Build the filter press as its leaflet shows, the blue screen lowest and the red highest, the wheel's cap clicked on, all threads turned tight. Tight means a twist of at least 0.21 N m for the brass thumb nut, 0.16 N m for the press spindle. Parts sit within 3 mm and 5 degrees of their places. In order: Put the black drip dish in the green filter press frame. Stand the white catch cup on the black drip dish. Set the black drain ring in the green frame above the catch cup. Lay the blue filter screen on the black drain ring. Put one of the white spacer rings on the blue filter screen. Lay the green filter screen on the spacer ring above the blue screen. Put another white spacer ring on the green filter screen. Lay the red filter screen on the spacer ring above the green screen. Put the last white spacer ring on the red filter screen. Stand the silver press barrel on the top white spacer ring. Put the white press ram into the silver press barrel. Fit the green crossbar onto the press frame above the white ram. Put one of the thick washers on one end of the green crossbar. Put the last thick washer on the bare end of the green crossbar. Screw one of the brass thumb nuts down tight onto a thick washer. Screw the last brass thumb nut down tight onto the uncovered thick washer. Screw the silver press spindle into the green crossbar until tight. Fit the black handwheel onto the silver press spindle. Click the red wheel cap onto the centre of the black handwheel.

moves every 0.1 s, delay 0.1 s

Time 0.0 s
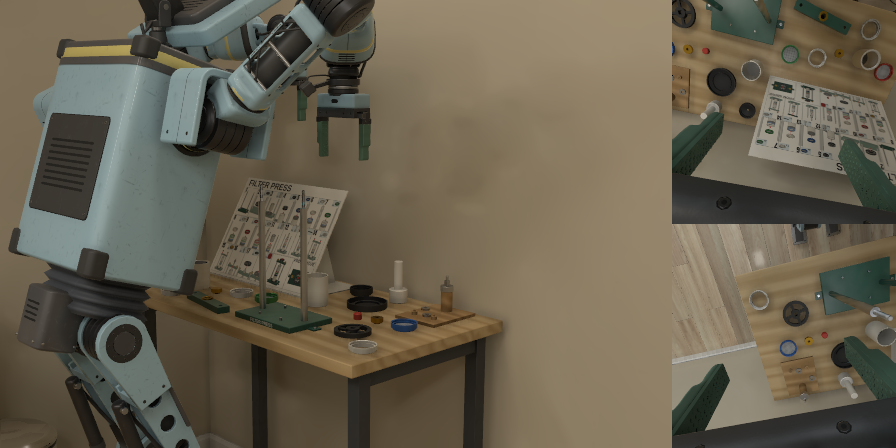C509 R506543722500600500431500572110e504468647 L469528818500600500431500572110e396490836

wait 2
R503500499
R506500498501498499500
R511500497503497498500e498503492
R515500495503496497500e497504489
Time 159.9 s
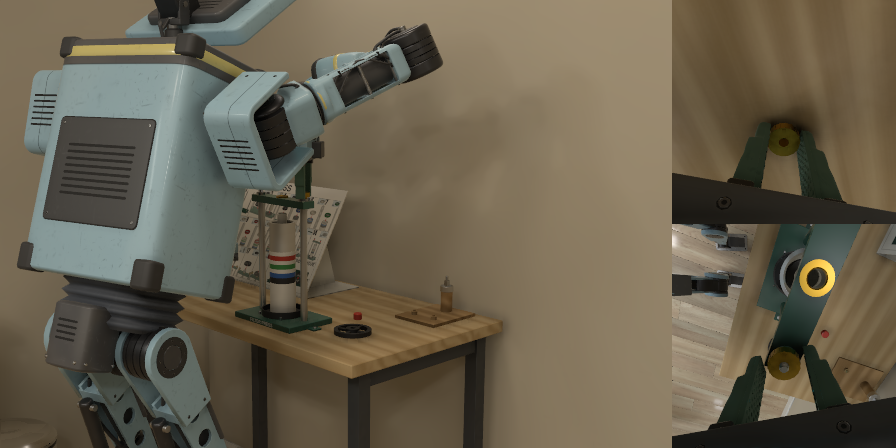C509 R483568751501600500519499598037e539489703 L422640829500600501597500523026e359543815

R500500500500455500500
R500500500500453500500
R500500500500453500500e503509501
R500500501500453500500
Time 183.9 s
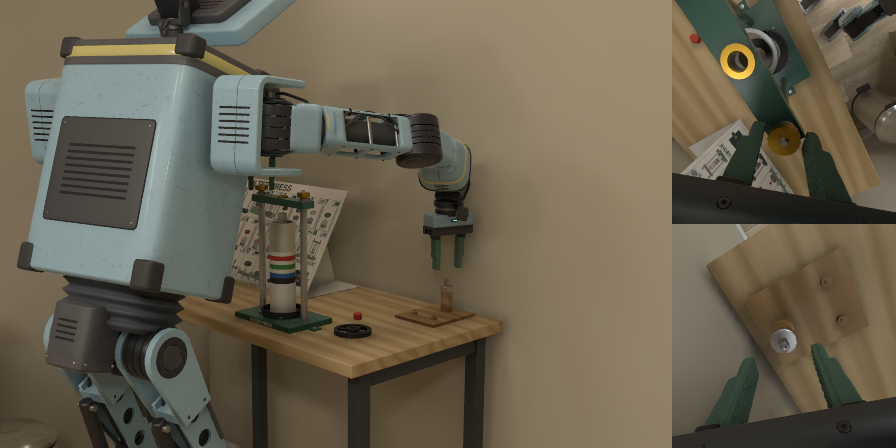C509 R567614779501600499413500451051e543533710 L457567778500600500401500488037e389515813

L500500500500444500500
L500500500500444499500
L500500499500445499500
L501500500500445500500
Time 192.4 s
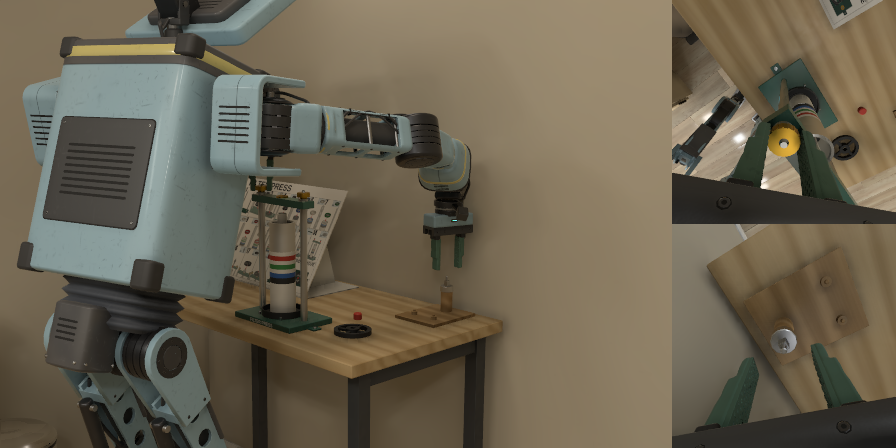C509 R567614779501600499413500451051e543533710 L457567778500600500599500484027e389508812

L501500500500556500500
L500500500500556500500
L500500500500556500500
L500500500500556500500
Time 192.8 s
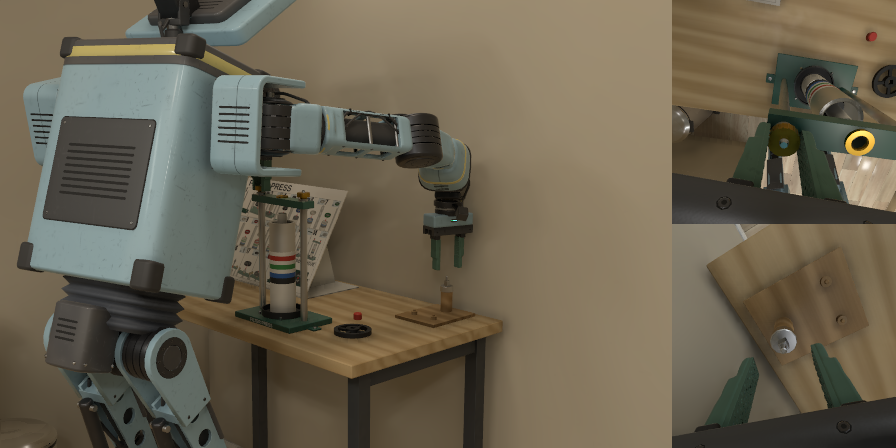C509 R567614779501600499413501451051e543533710 L457567778500600500555500417027e389511813

L500500500500555500500e500503500
L500500500500555500500
L500500500500556500500
L500500500500556500500
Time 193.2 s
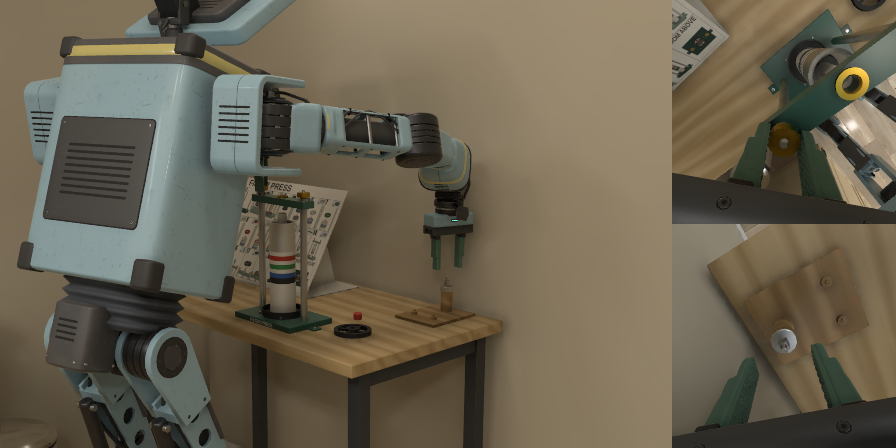C509 R567613779501600499413501451051e542532710 L457567778500600500476500403027e389513813

L500500500500556500500
L500500500500556500500
L500500500500556500500e501501500
L500500500500555500500
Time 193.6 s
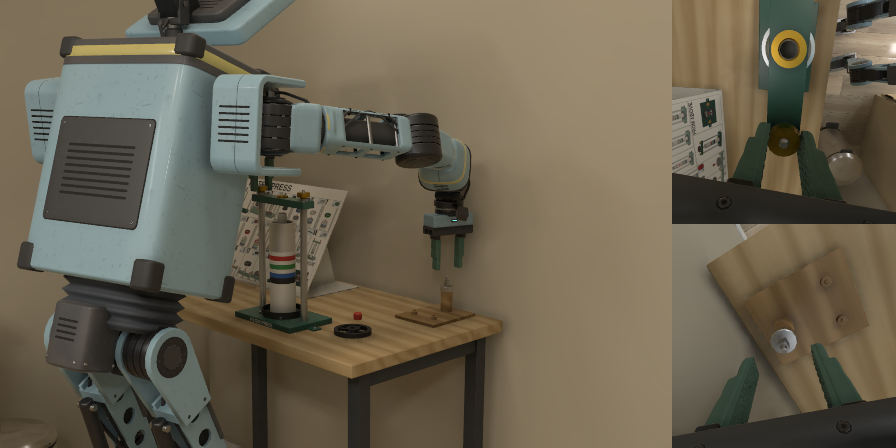C509 R567614779501600499413500451051e542533710 L457567778500600500412500452027e389516813

L500500500500555500500
L500500501500556500500
L500500501500556500500
L500500501501556500500
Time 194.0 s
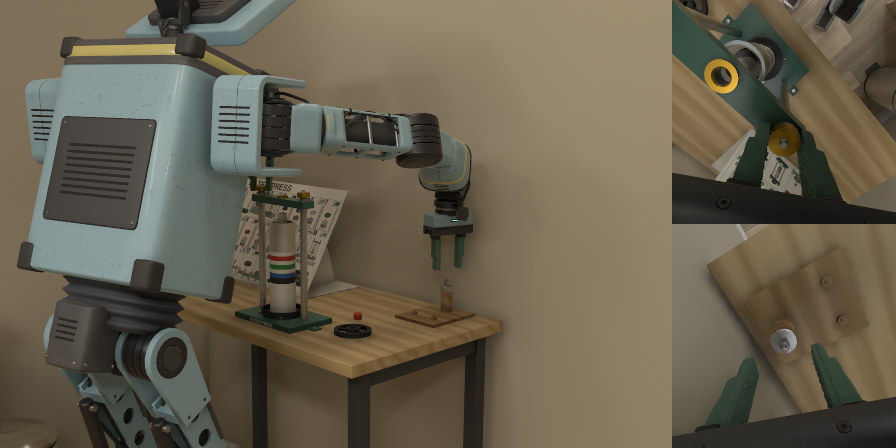C509 R567614779501600499413501451051e543533710 L457567778500600500405500533027e389517813

L500500501501556500500e501500500
L500500501500556500500
L500500501500555501500
L500500501501555501500
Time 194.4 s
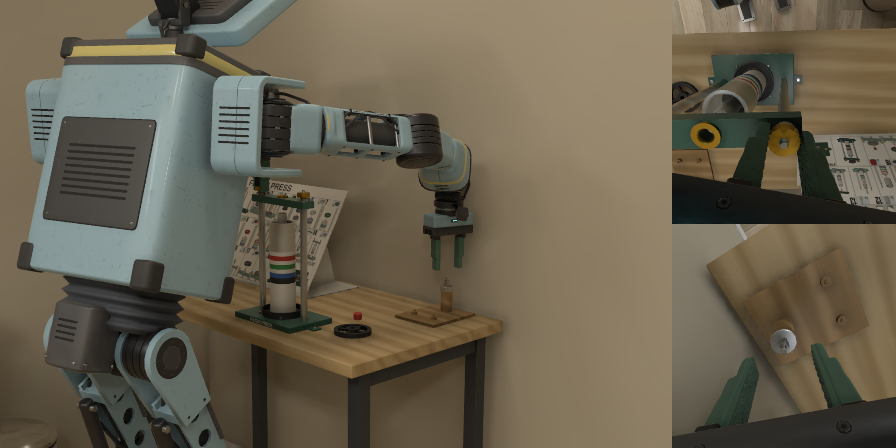C509 R566614779501600499413500451051e543533710 L457567778500600500460500592027e389518814

L500500501501552500500
L500500501500533500500
L500500501500512500500
hold
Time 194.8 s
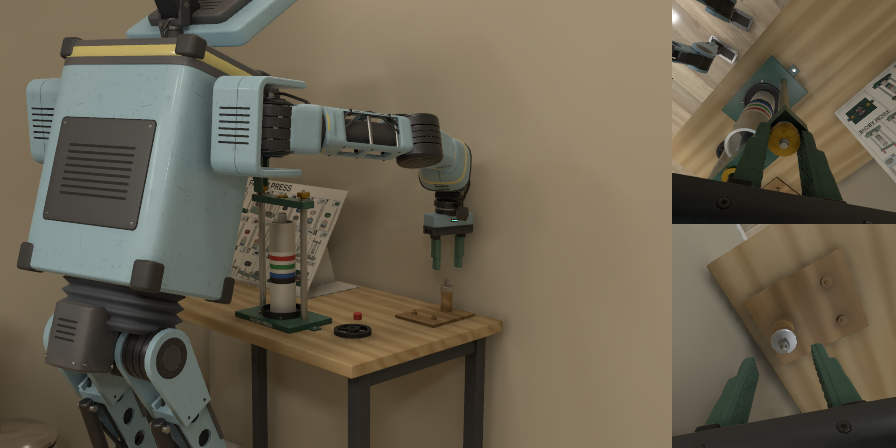C509 R567614779501600499413501451051e543533710 L457567778500600500528500596027e389520814

hold
R500512500 L500500501500477500510e499495500
R500524500 L500500501500455500500
R500528500 L500500500500446500500
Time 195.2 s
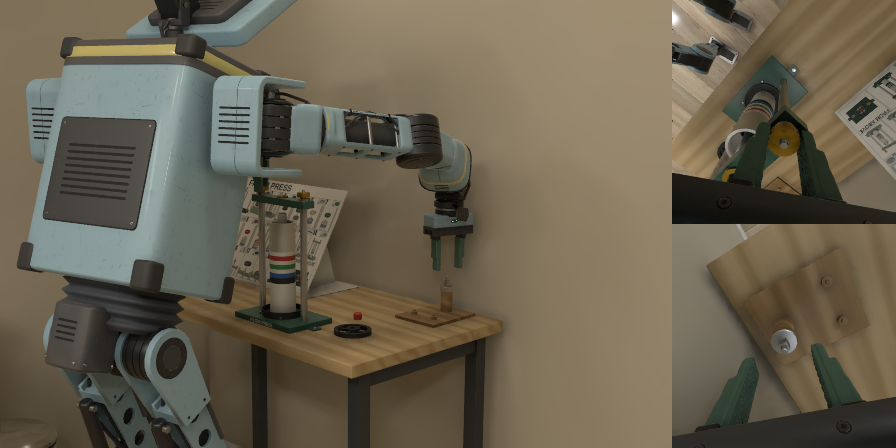C509 R567615779501600499413501451051e542534711 L457567778500600500518500598030e389519814

R501524501 L500500499500446500500
R500517500 L500500499500446500500
R500511500501500500460 L500500500500446500500
R500505501501500499460 L500500500500446500500
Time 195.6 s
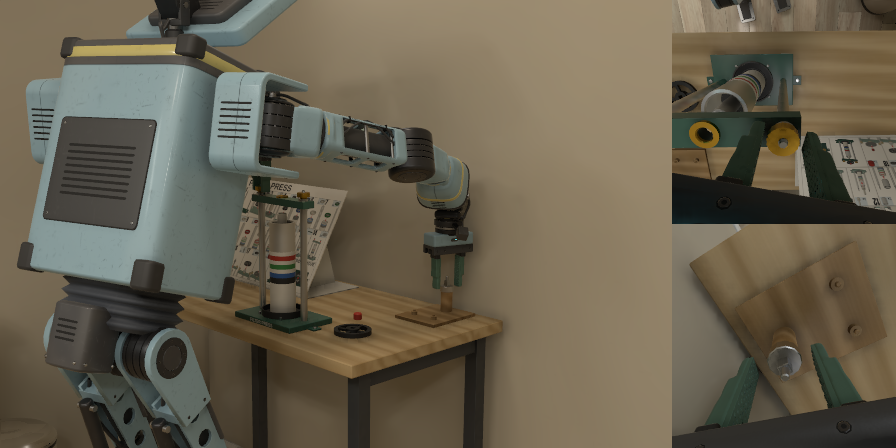C509 R567626779501600499413500450051e539541713 L457567778500600500441500581037e389518814

R500502500500500500460 L500500499500446500500e500493499
R500500500500500500469 L500500499500446500500
L500500500500446500500
L500500500500446500500
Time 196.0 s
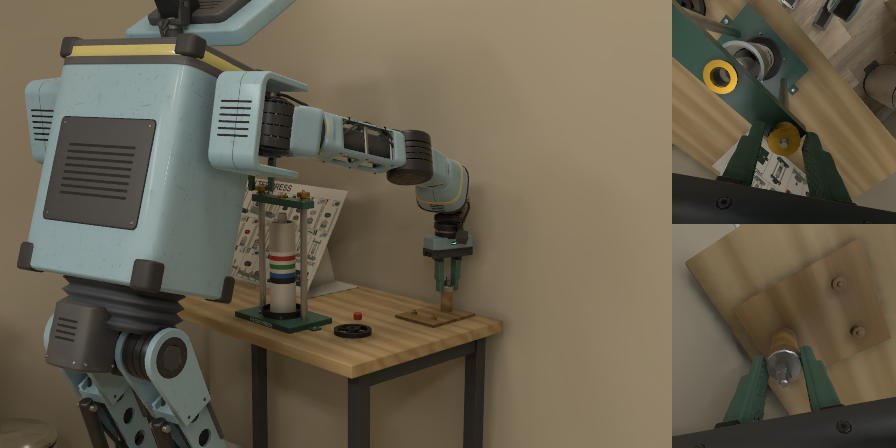C509 R567627779501600500413501450031e539541713 L457567778500600500401500514037e389516813

L500499500500446499500
L500500500500446499500
L500500500500446500500
L500500500500446500500e500493499
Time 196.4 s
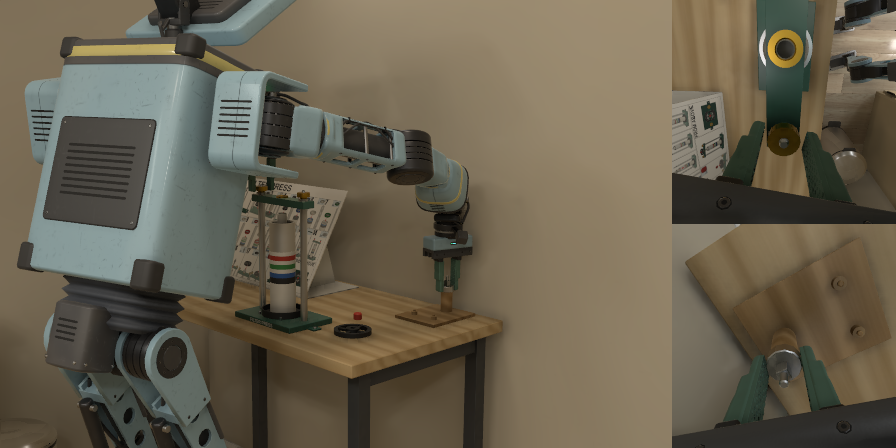C509 R567627779501600500413501450031e539541713 L457567778500600500421500438037e389515813

L501500500500446500500
L500500500500446500500
L500500500500446500500
L500500500500446500500
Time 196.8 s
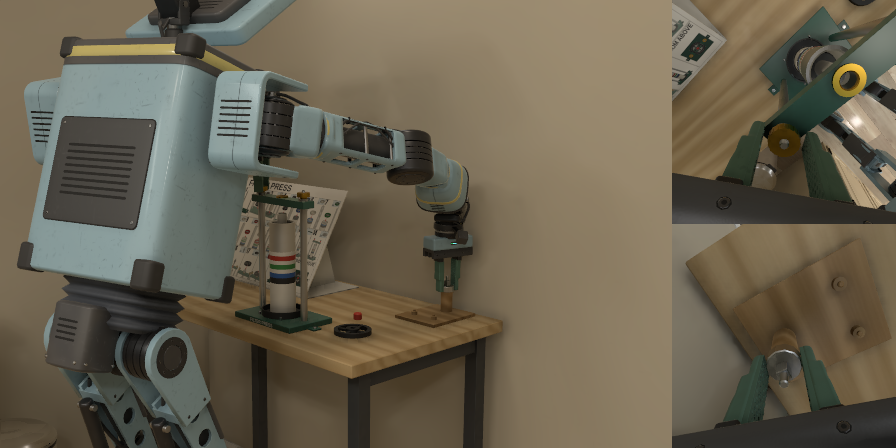C509 R567627779501600500413501450031e539541713 L457567778500600500490500401037e389513813

L500500500500446500500e500493499
L500500500500446500500
L500500500500454500483
L500500500500491500500
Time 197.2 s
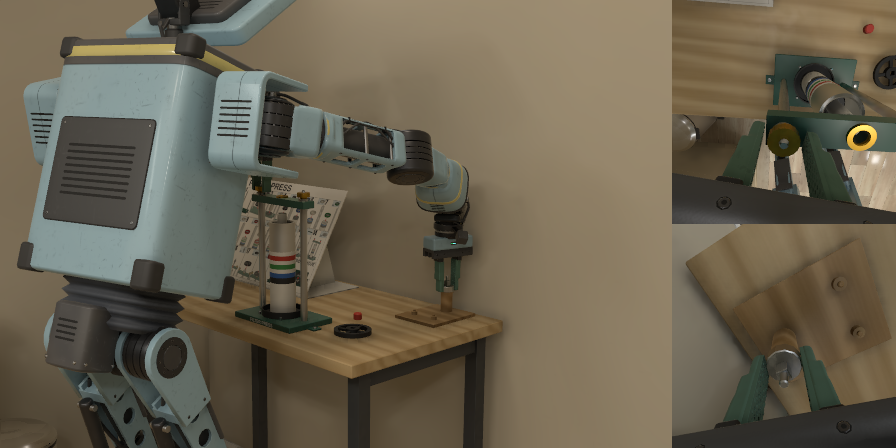C509 R567627779501600500413501450031e539541713 L457567778500600500565500424037e389511813

L500500500500531500500
L500500500500551500500
L500500500500555500500e501503500
L500500500500555500500
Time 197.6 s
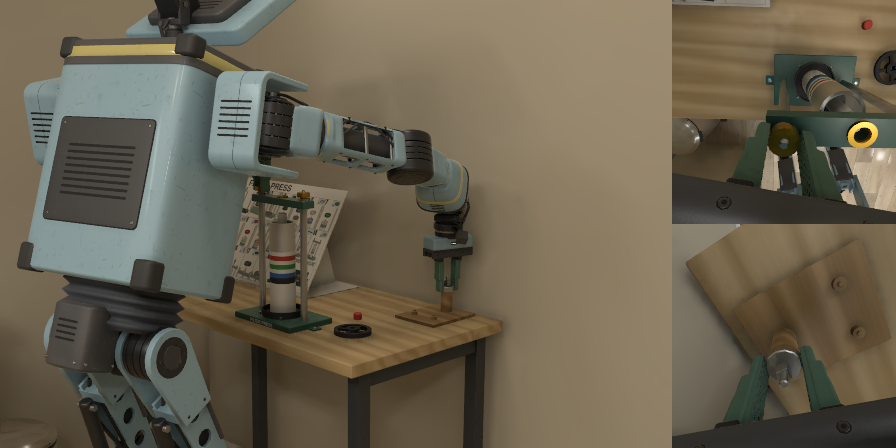C509 R567627779501600500413501450031e539541713 L457567778500600500544500410027e389512813

L500500500500555500490
L500500500500554500500
L500500500500554500500
L500500500500555500500e500502500
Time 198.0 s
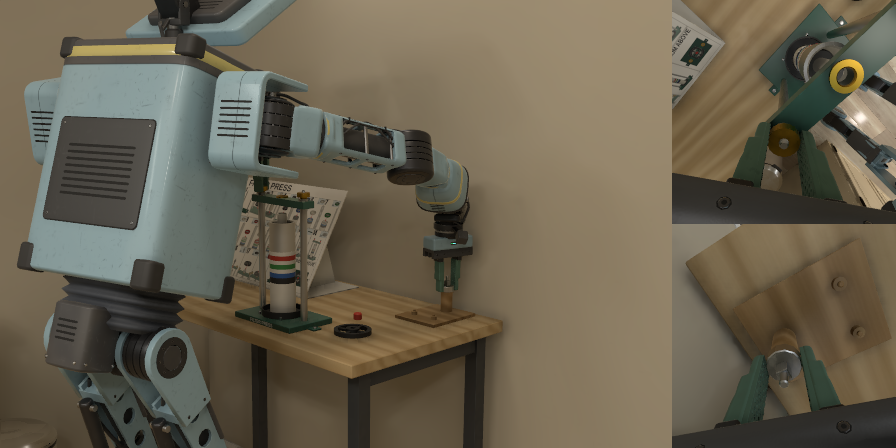C509 R567627779501600500413501450031e539541713 L457567778500600500465500406027e389514813

L500500500500555500500
L500500500500555500500
L500500500500555500500
L500500501500555500500
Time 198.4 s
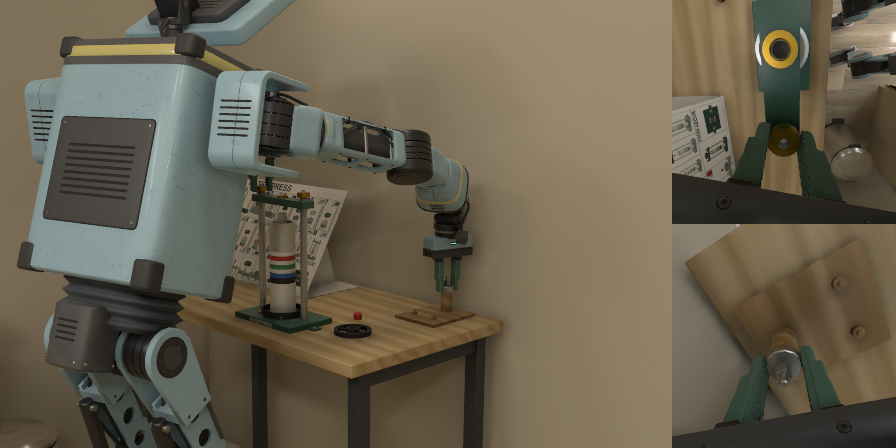C509 R567627779501600500413501450031e539541713 L457567778500600500408500461027e389515813

L500500501500554500500
L500500500500554500500e501501500
L500500500500551500500
L500500500500533500500
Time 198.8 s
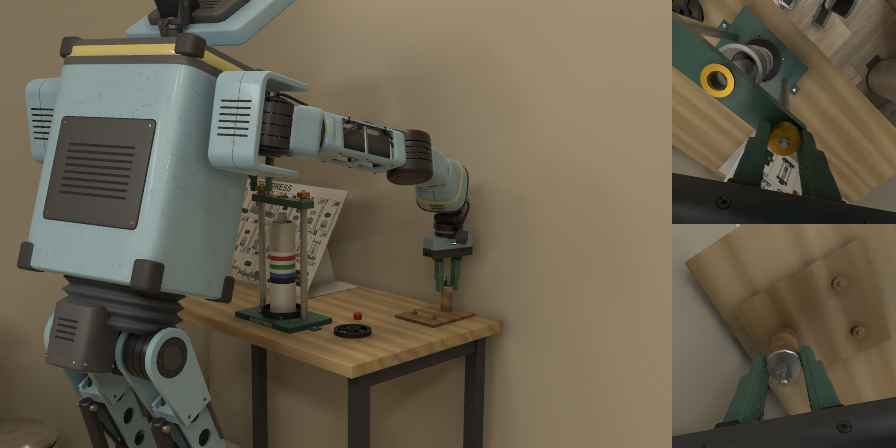C509 R567627779501600500413501450031e539541713 L457567778500600500408500539026e389517813

L499500500500513500500
hold
hold
L500500500501518501500
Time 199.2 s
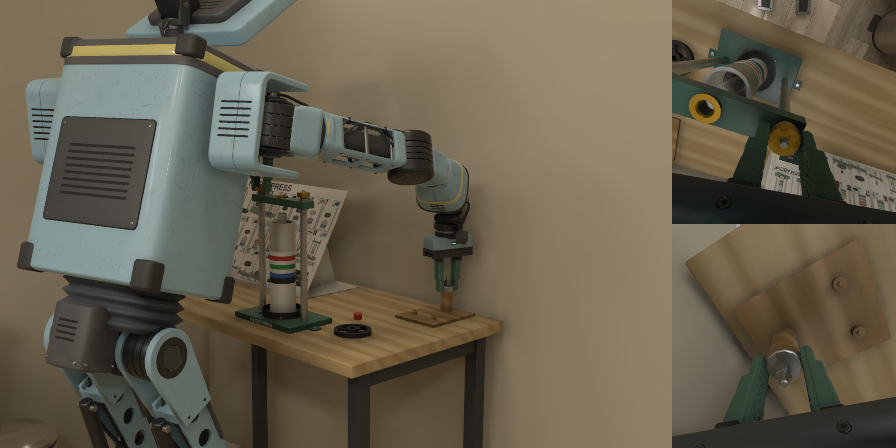C509 R567627779501600500413501450031e539541713 L457567778500600500423500564027e389518814

L500500500501535501500
L500500500500542500500
L500500500500542500500
L500500501500542500500e500500500
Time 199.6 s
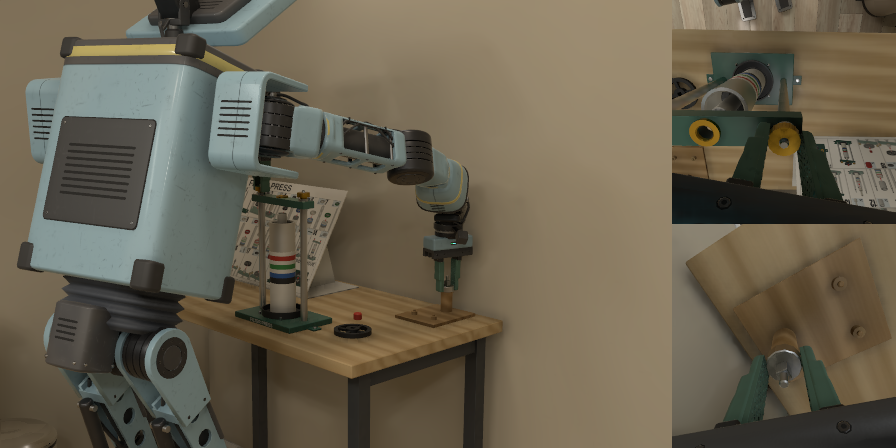C509 R567627779501600500413501450031e539541713 L457567778500600500454500589027e389519813

L500500501500543500500
L499500501501543500500
L499500501501540500500
L500500501500526501500
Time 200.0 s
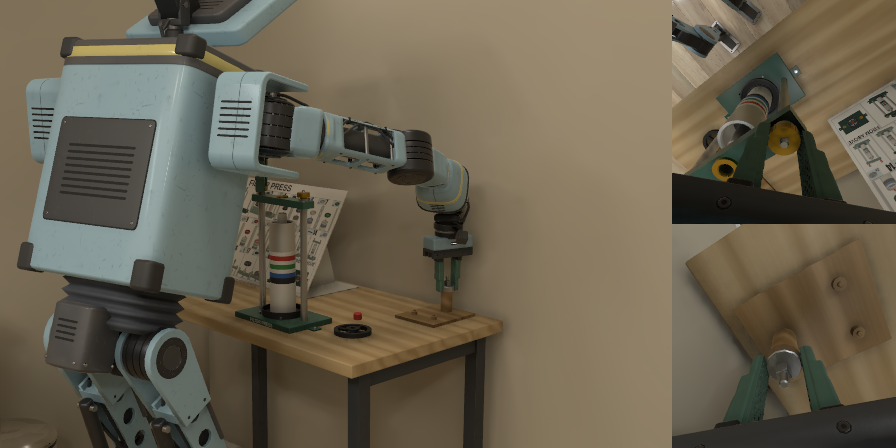C509 R567627779501600500413501450031e539541713 L457567778501600500515500599027e389519814

hold
hold
hold
L500500501501500499515
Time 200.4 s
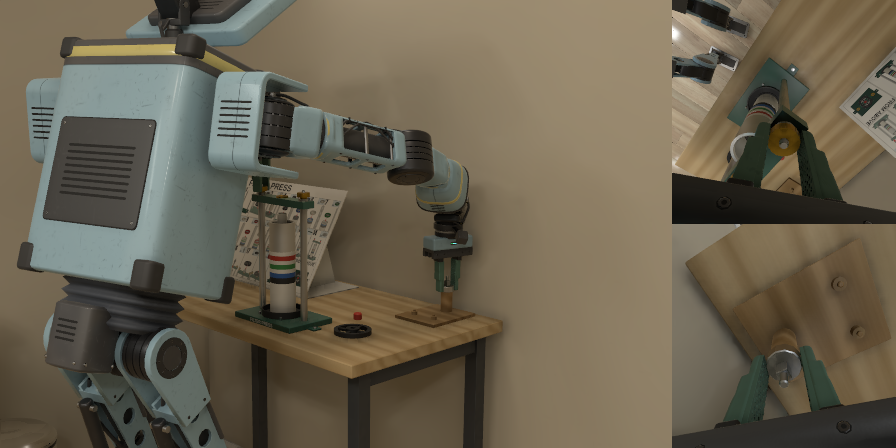C509 R567627779501600500413501450031e539541713 L457567778500600500537500593027e390520813

hold
hold
hold
R500492500 L500494500
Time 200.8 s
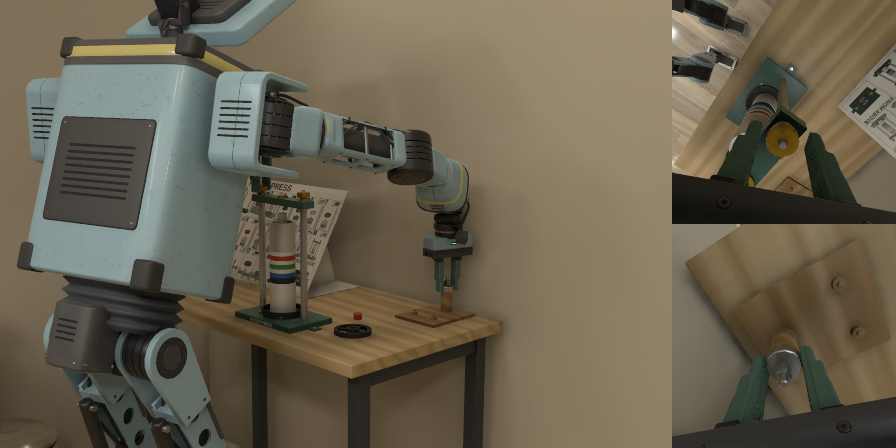C509 R567627779501600500413501450031e539541713 L457567778500600501537499593042e389520814

R500479500e506483496 L499482501500499500500
R499466500500499500500 L495477503500498500500
R496461499500495500500 L489482507500496500500
R487463499499486500500 L480494513499493500500
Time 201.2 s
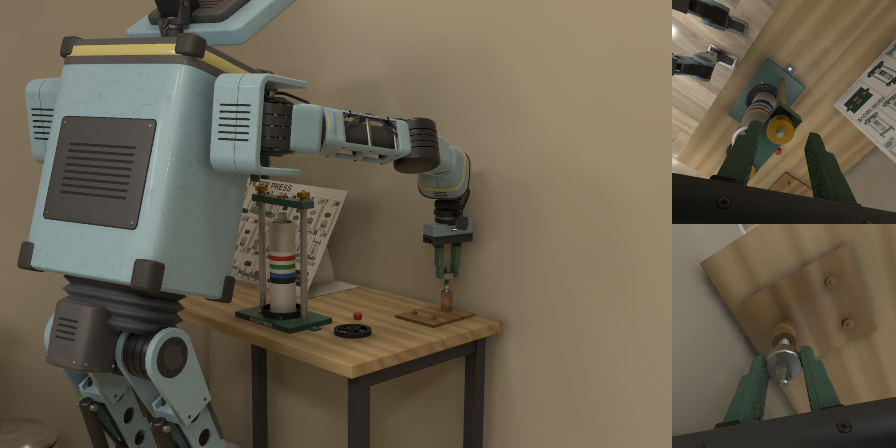C509 R566617779501600500414501449031e542535711 L456560779500600501535499594042e388516813

R477462499499473500500 L472502521499490500500
R468465498500463500500e509475484 L464508525500488501500
R464469496500459501500e507477485 L460511528500486501500
R462471495500458501500e506482488 L459511529500485500500
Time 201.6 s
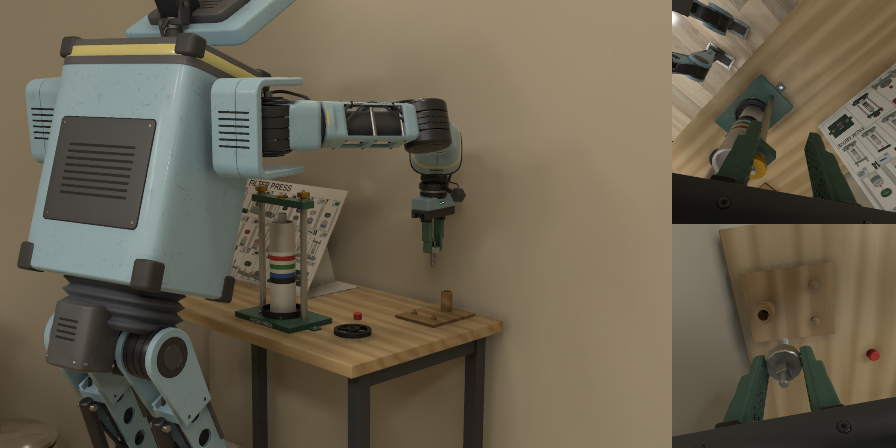C509 R556602778502600500443501418031e546525705 L442562788500600500520500598042e375517816

R461473495500458500500e504483491 L458511529500485500500e447505502
R459472495500458500500e502483493 L461510527500487500500e452503498
R458471495499458500500e500484495 L468507523500489500500
R457472494499458500500e499486498 L478506515500492501500
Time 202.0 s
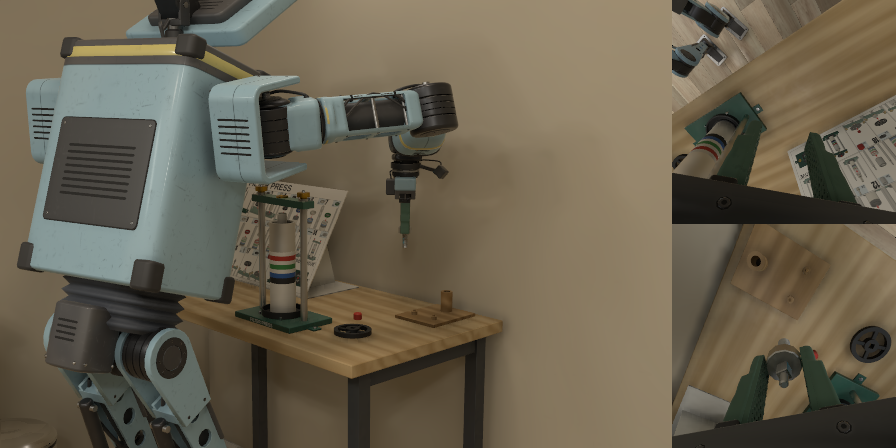C509 R539590775502600500502500400031e548517700 L425566799501600500499500600042e352520816

R457472494500458501500e499486498 L490503507
R457473494500458501500e498486500
R456473493499458500500e496486504
R454472493500458500500e495486506
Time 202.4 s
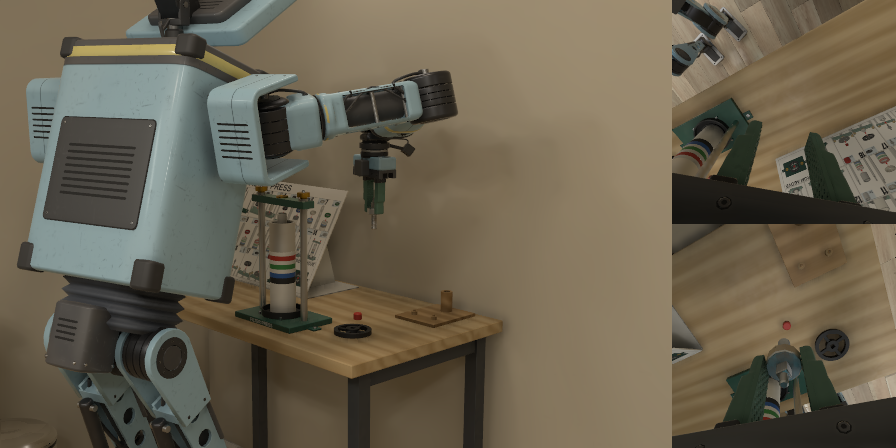C509 R521578771502600500560499420031e548511699 L421567802500600500494500600042e346521815

R454473492500458500500e494487508
R454474492499458501500e493486510
R454474492499458500500
R455476491500458500500
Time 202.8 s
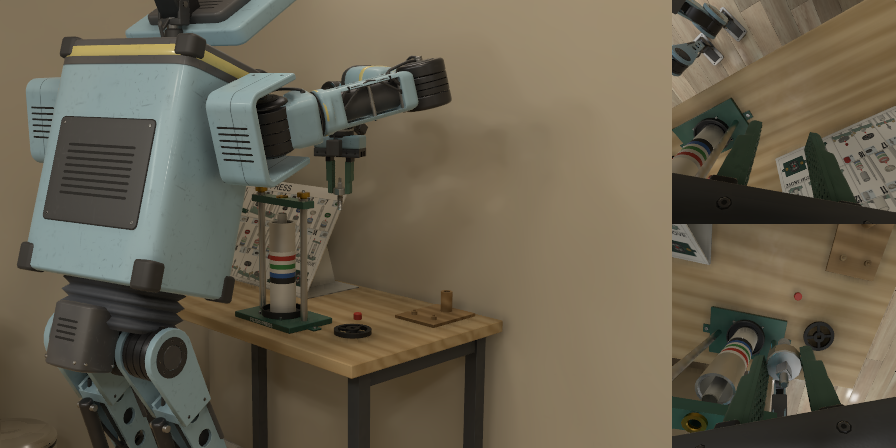C509 R501566767501600500596499471031e545505703 L421567802500600500494500600042e346520815

R455476491500458500500
R457478492499459501500e487489518
R459481493499461501500e486488518
R466489494500467500500e488493516
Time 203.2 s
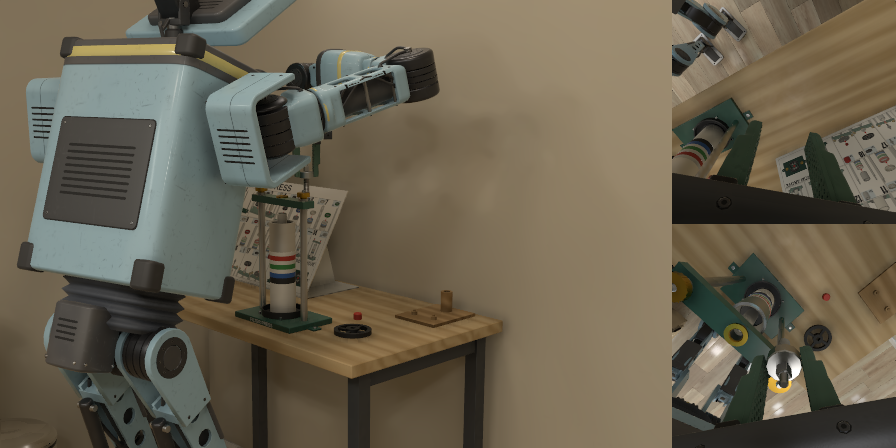C509 R482557763501600500595499532031e540500710 L421567802500600500495500600042e346520815

R477498496500477500500e492501513
R488502498500487501500e496502507
R495503499
R499501499500499500500
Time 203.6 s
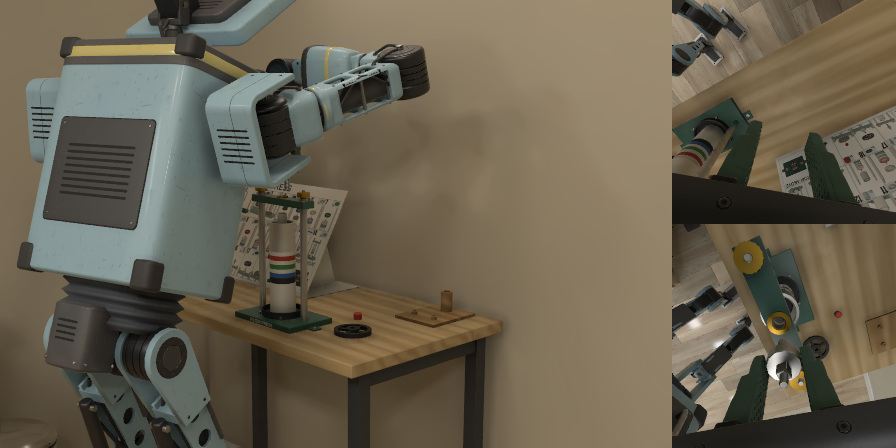C509 R473556761501600500581499559031e536499715 L421567802500600500495500600042e346521815

hold
hold
R498500504500495500500
R495501508500489500500
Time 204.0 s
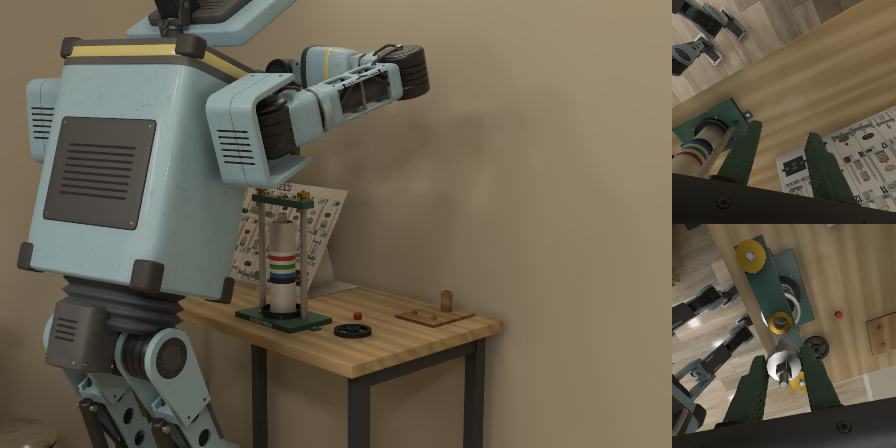C509 R473556761501600500580499560031e536499715 L421567802500600500494500600042e346521815

R494502509500488500500
R495502508500490500500
R497503505500493500500
R498505503500495500500
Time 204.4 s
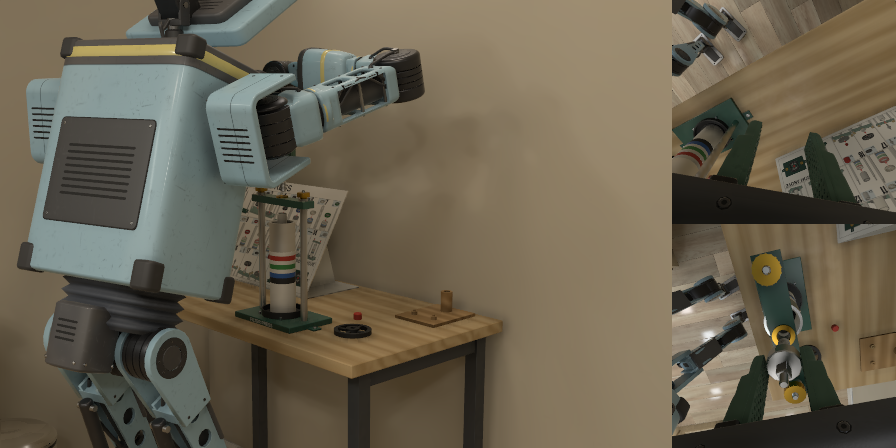C509 R471557764501600500569499572031e534500718 L421567802500600500494500600042e346521815

R499505501
R500505501
R500505500
R500506500
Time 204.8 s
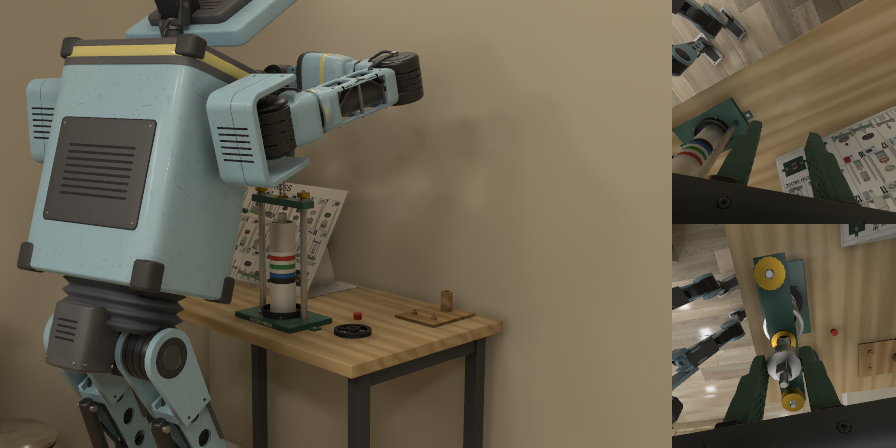C509 R470559765501600500567499574031e533502720 L421567802500600500494500600042e346521815

R500504500
hold
hold
R500505500
R500510500e501503500
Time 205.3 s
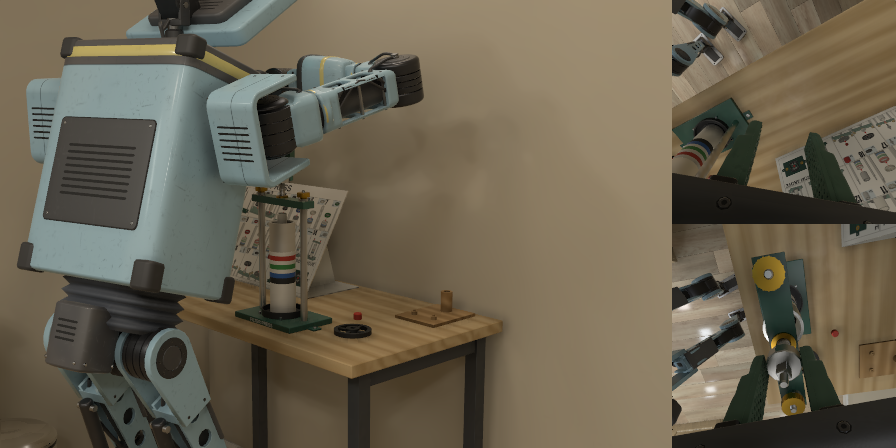C509 R470560765501600500567499574031e533503720 L421567802500600500494500600042e346521815

R500512500e500503501
R500510500501503500500
R500507500500523500500
R500501500500544500500e498494500
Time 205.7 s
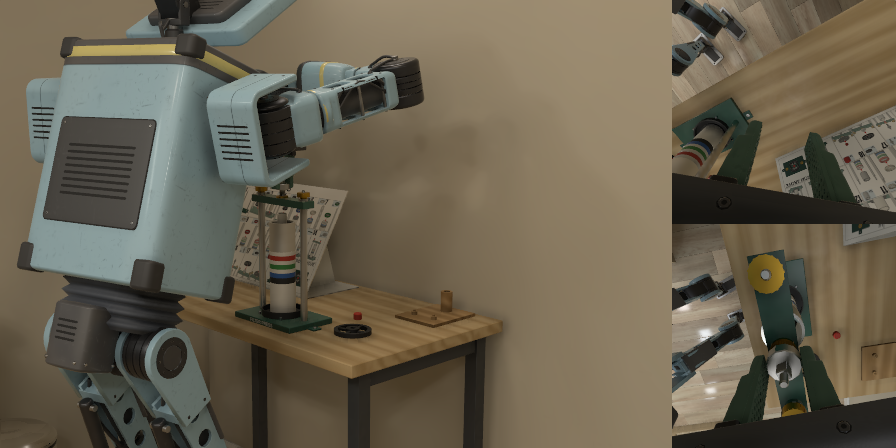C509 R470565765501600500568499573031e534504720 L421567802500600500494500600042e346521815

R500501500500554500500
R500501500500556500500e498492499
R500501500500556500500
R500501500500555500500e497490499
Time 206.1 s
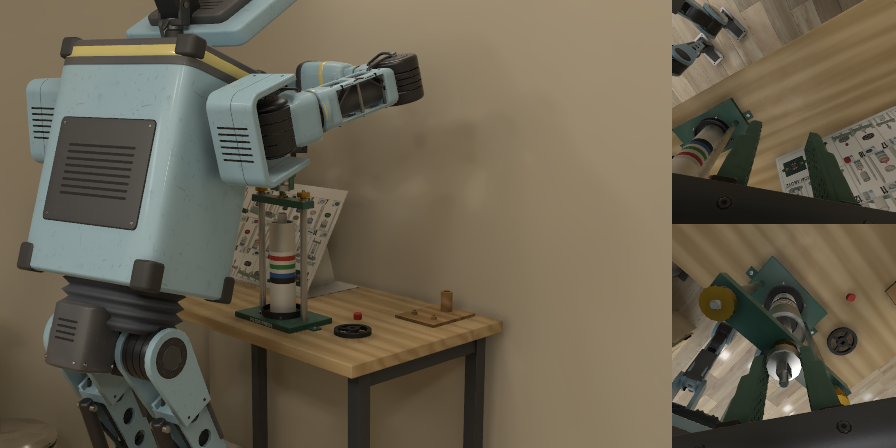C509 R470565765501600500600499509031e533502720 L421567802500600500494500600042e346521815

R500501500500555500500
R500501500500556500500e497490499
R500501500500556500500
R500501501500556500500e496489499
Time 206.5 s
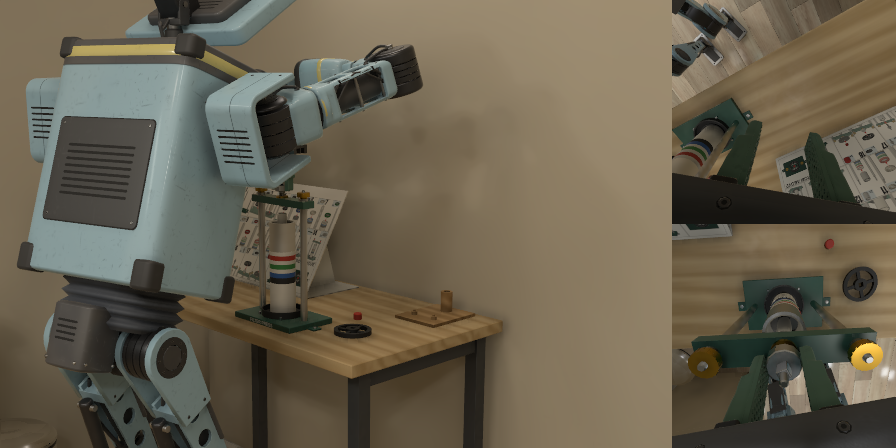C509 R470565765501600500574499433031e532498719 L421567802500600500494500600042e346521815

R500501501500556500500
R500501501500556500500e496490499
R500501501500555500500
R500501501500555500500e494487499
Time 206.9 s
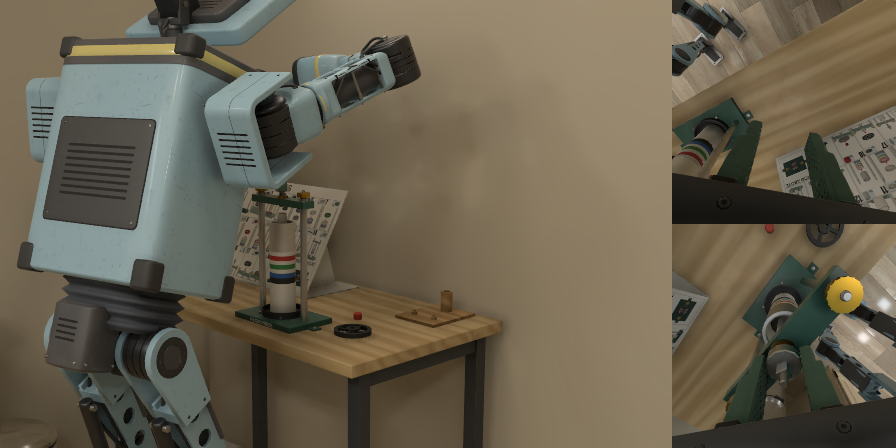C509 R470566765501600500501500400031e530493719 L421567802500600500494500600042e346520815

R500501501500556500500
R500501501501556500500
R500500501501556500500e494486498
R500500501500556500500
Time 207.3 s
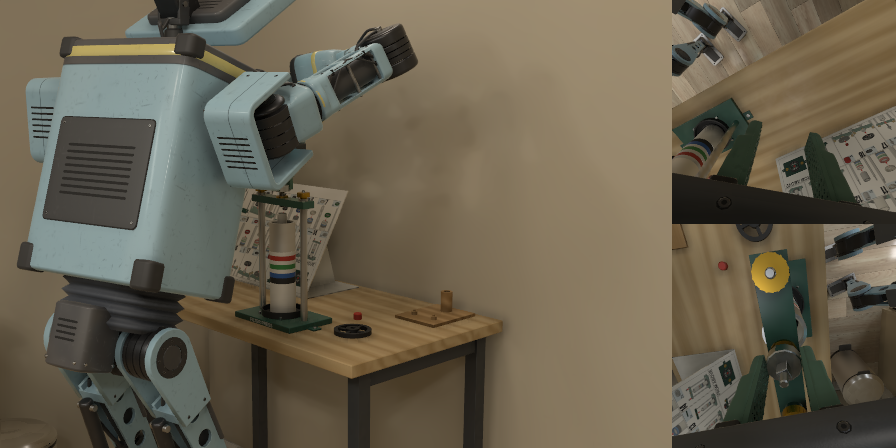C509 R471566765501600500427501432031e528488718 L421567802500600500494500600042e346520815

R500500501500556500500e490483498
R501500501500555500500
R501500500500555500500
R501500500500556500500e488483498
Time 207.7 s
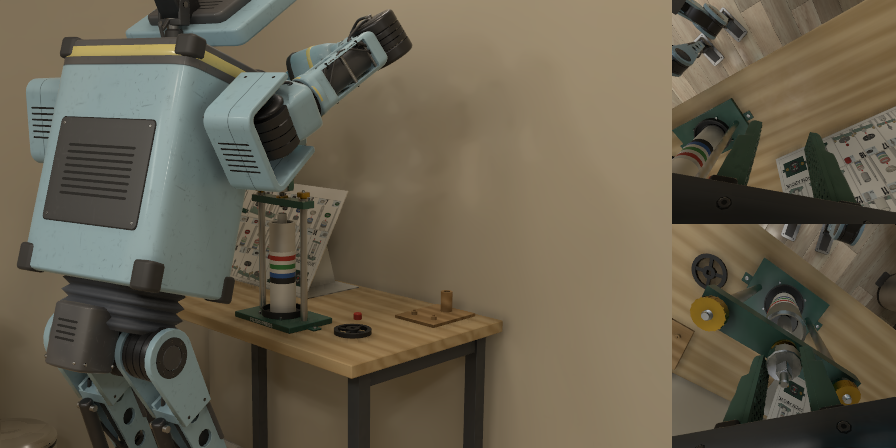C509 R471566765501600500400501507031e525482717 L421568802499600500495500600042e346521815

R501500500500556500500
R501500500500556500500
R501500500500556500500e485483498
R500500500500555499500
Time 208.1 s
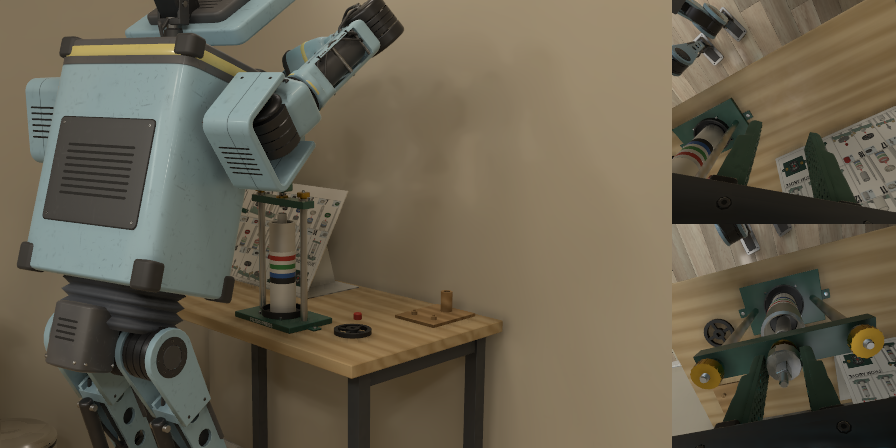C509 R471566765501600500438501579031e520476716 L421567802500600500494500600042e346520815

R500500500500556499500
R500500500500552500500e481483498
R500500500500533500500
hold
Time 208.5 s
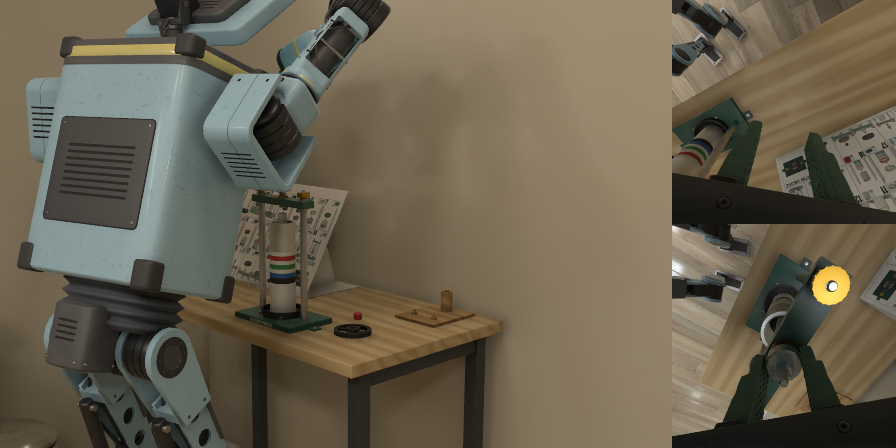C509 R471566764501600500514500599031e512468715 L421567802500600500494500600042e346520815

hold
hold
R501500500500478500510e518515501
R501500500500456500500
